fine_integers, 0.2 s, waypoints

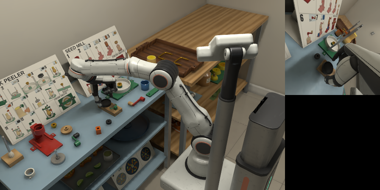R 645 59 59, -15 -2 -99, 16 -99 0, 48, tips 21 19 177, 21 114 178, 9 62 105, -14 57 94, -30 55 85. Base. Camera -325 853 985, 53 -60 -59, -77 -64 -4
64498,5894,5891,31142,2581,-2321,4766,2116,1895,17694,2137,11429,17846,874,6151,10540,-1364,5721,9367,-2984,5537,8494,0,0,0

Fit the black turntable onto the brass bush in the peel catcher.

64718,6053,4497,31164,2580,-2247,3863,2115,2695,17694,2137,10929,17846,871,6152,10551,-1368,5724,9382,-3033,5622,8425,0,4,0
